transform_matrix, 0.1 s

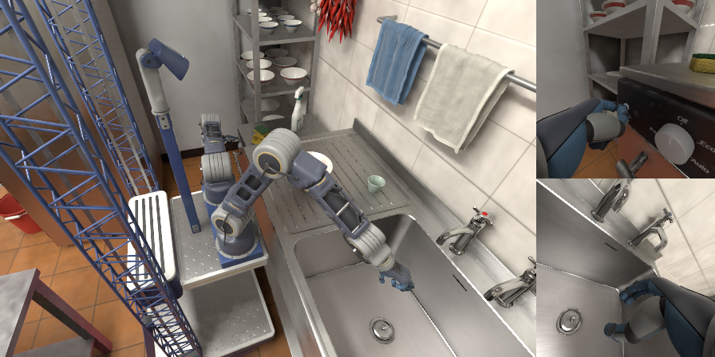R 587 -512 931, 4 -3 -100, 77 -64 5, 42, tips 12 12 104, 20 67 105, 5 67 105, -8 34 55. L 409 755 634, 75 -26 -61, -37 -93 -7, 0, tips 27 -65 80, 23 -90 104, 4 -34 54, -8 -31 49. Camera 111 -768 1725, 24 70 -68, 94 -33 -1
right matrix: 0.637 0.770 0.039 0.587 0.771 -0.636 -0.034 -0.512 -0.002 0.052 -0.999 0.931; gripper: 0.042; thumb: 0.012 0.012 0.104; index: 0.020 0.067 0.105; middle: 0.005 0.067 0.105; ring: -0.008 0.034 0.055
left matrix: 0.545 -0.366 0.754 0.409 -0.271 -0.928 -0.255 0.755 0.793 -0.065 -0.605 0.634; gripper: 0.000; thumb: 0.027 -0.065 0.080; index: 0.023 -0.090 0.104; middle: 0.004 -0.034 0.054; ring: -0.008 -0.031 0.049

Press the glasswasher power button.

right matrix: 0.637 0.770 0.039 0.587 0.771 -0.636 -0.034 -0.512 -0.001 0.051 -0.999 0.931; thumb: 0.013 0.011 0.104; index: 0.020 0.066 0.105
left matrix: 0.545 -0.367 0.754 0.416 -0.271 -0.928 -0.255 0.754 0.794 -0.066 -0.605 0.634; thumb: 0.027 -0.066 0.080; index: 0.024 -0.093 0.102; ring: -0.008 -0.032 0.049
